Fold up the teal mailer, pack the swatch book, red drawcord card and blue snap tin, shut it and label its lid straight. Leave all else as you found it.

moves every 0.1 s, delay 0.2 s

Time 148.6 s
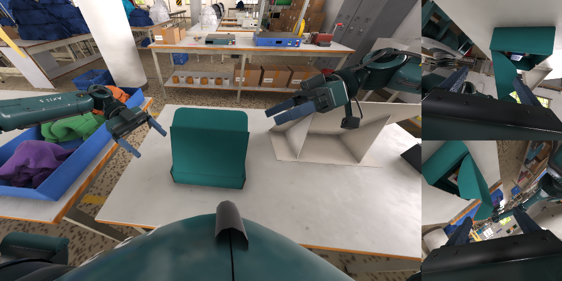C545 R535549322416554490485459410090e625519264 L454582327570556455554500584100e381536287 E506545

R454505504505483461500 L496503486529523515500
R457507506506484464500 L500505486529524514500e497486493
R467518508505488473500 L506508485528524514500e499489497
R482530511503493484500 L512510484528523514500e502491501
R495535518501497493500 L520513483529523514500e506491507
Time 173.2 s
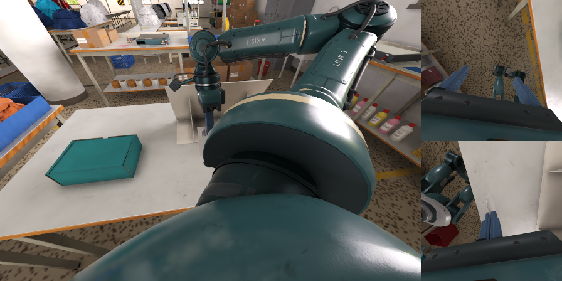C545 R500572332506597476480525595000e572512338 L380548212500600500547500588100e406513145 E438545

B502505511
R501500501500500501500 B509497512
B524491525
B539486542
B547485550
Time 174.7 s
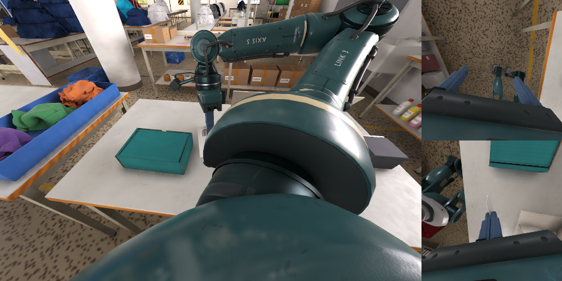C545 R500572332505597476479524595000e572511337 L380548212500600500547500588100e406513145 E438545

E512500
E538500
E569500
E590500
E590500
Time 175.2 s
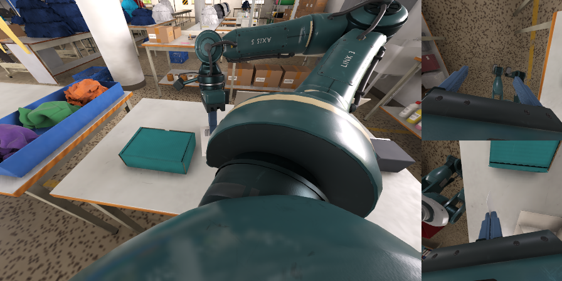C545 R508572332503597476487524596000e580511332 L379548222500600500554500584100e399513152 E443545

E569500
hold
hold
hold
hold
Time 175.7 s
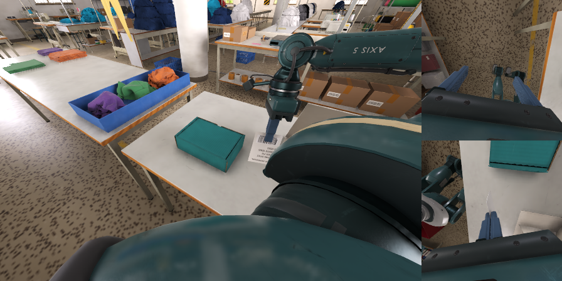C545 R545572322494597476523524594000e611511296 L384548267500600500581500559100e378513195 E464545

hold
hold
R498498501
R489487509497502501500
R481478516494505502500
R481483516494505503500
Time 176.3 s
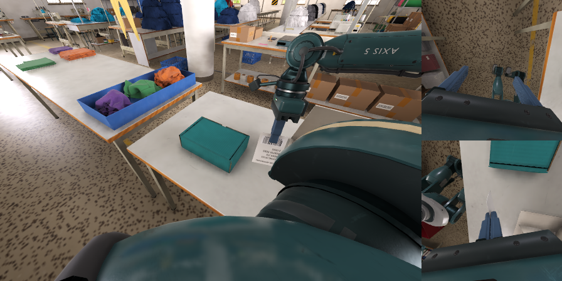C545 R545571322494597476524524594000e612511295 L384548268500600500582500558100e378513196 E465545

R485493512496503502500
R488498509497502501500
R489500509497502501500
R489500509497503501500e492521518
R489500509497503502500e493519515
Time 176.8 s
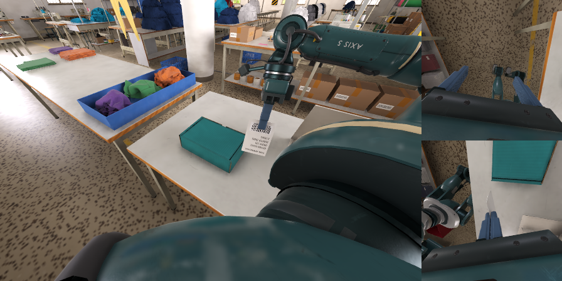C545 R537565329489594469529533590000e608522309 L384548268500600500582500558100e378513196 E465545

R490500509497503502500
R488500511497503502500e490484508
R477499520494505503500e480454510
R466498529491507504500e466444517
R459499535490509504500e455455524
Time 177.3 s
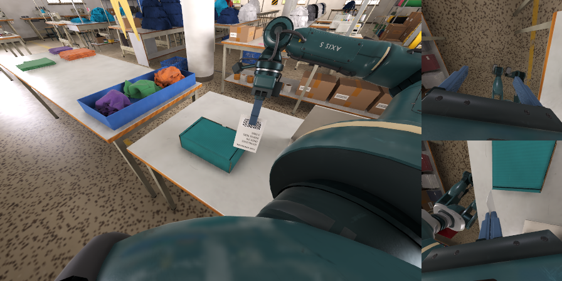C545 R530565334484592464532539586000e604526316 L384548268500600500582500558100e377513196 E465545

R457500537490510505500e452472527
R457501537489510506500
R458505536489509506500
R467520528492507505500
R479534519495505503500
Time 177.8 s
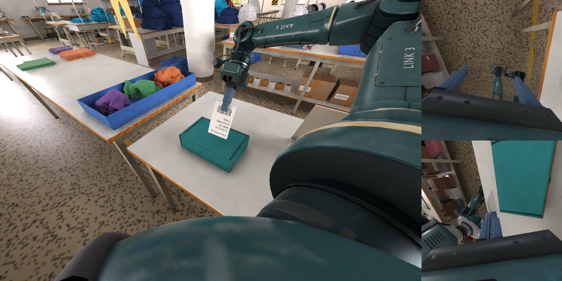C545 R507565354469580449541560568000e576506331 L384548268500600500582500558100e378513196 E465545

R492528509
R498512504500502501500
hold
hold
hold
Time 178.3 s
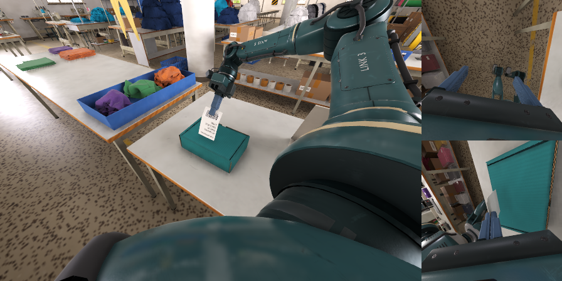C545 R501575359464576447543564563000e569510336 L384548268500600500582500558100e378513196 E465545

hold
hold
R501500499
hold
hold
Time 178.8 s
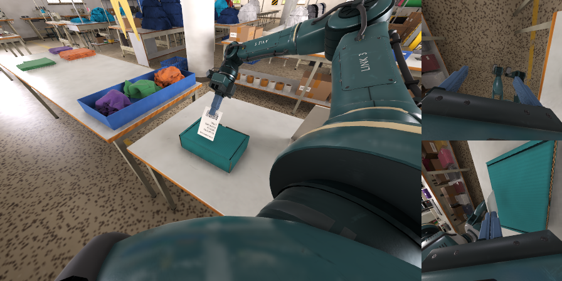C545 R501575359464577447543564564000e570510336 L384548268500600500582500558100e378513196 E465545

hold
R500512502
R501523504
R501522504
R501514502
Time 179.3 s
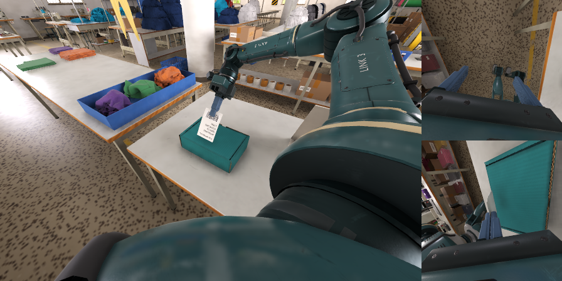C545 R501578360464577447543564563000e570511336 L384548268500600500582500558100e378513196 E465545

R501511502
R503511503
R504512506
R505513508
R505514508
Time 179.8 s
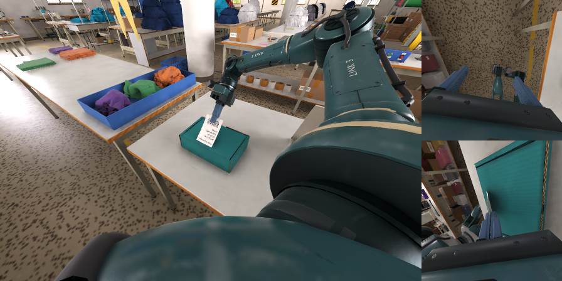C545 R502586361464577447543564563000e568514338 L384548268500600500582500558100e378513196 E465545

R506515508
R506517508
R505517507e489503504
R503510505e490500503
R501503502e497500501
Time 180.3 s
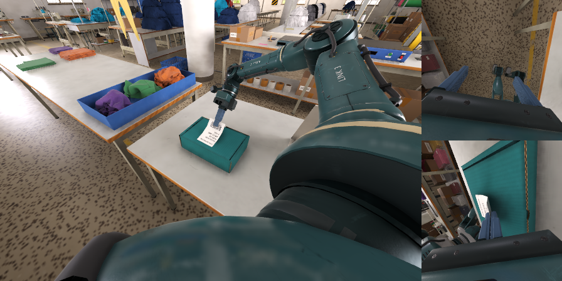C545 R505594366463576447543565563000e566519340 L384548268500600500582500558100e377513196 E465545

hold
hold
R500500500500499499540
R500500500500499499540
R500500500500500500540
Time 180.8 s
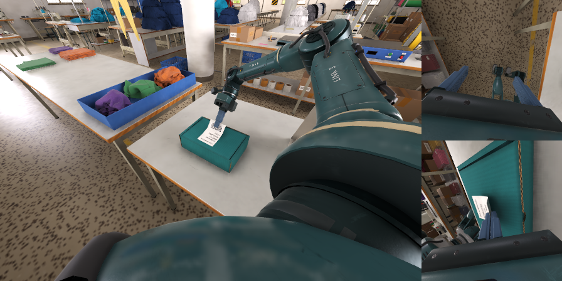C545 R506595366464577447543564563001e563519341 L384548268500600500582500558100e378513196 E465545

R500500500500500500533
R500500500500500500500
hold
hold
hold
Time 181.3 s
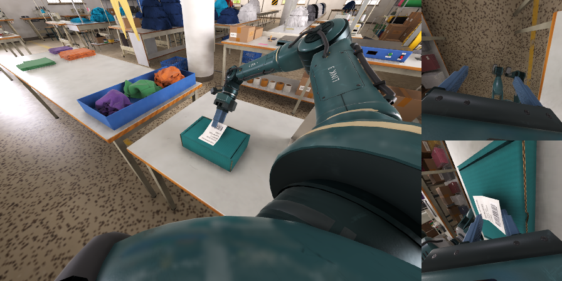C545 R506595366464577447543564564046e563519341 L384548268500600500582500558100e378513196 E465545

R501499501
R506494509502500499500
R510490515506500497500
R506494509513500491500
R498502498520500486500
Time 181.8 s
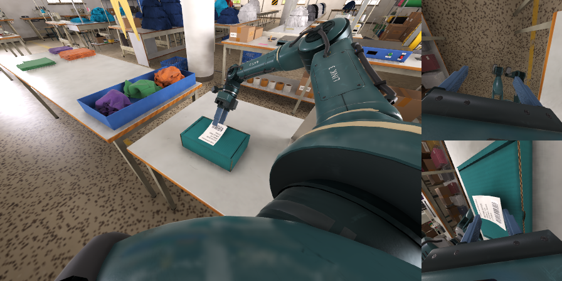C545 R507594369465578448544562565047e563519341 L384548268500600500582500558100e378513196 E465545

R493506492524500484500
R493507490525500484500e489465487
R493506490525500483500e485471489
R493505490523500484500e482477491
R495503494515500491500e486486495
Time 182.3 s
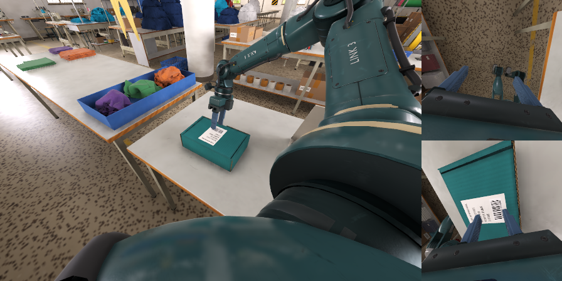C545 R506596367488598482555521581047e561504335 L384548268500600500582500558100e378513196 E465545

R498501498506500497500e494495498
hold
hold
hold
hold
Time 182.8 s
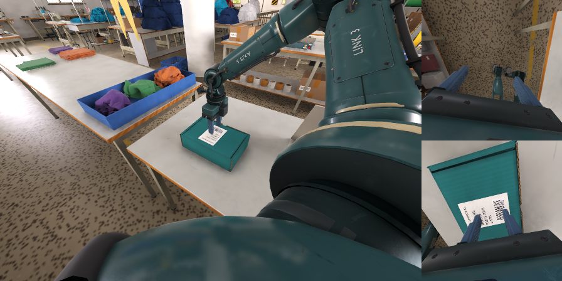C545 R505597365500600500556500583047e556497333 L384548268500600500582500558100e378513196 E465545

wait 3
R502507501e502507504
R503513502e506514507
R503516502e506516508
R501513501500500500500e503512506
Re501506503
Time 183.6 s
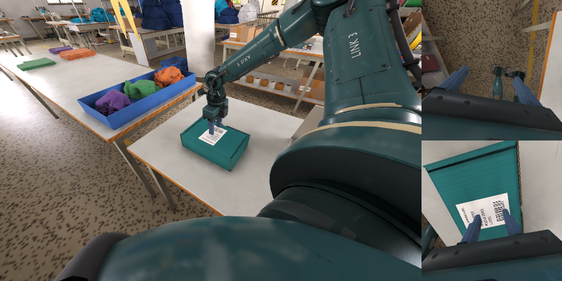C545 R505599365500600500556500583047e557500334 L384548268500600500582500558100e378513196 E465545

R500505500
hold
hold
R500498500
R499492499
R495491492e503497498
